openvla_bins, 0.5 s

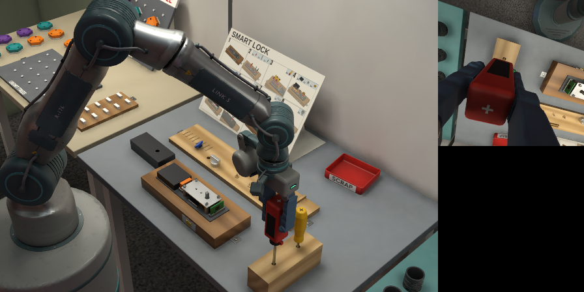R 116 156 1346, 0 80 60, -66 -45 60, 41. Camera 1158, -1 -80 -61

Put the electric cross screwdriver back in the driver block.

128 155 149 128 128 128 90
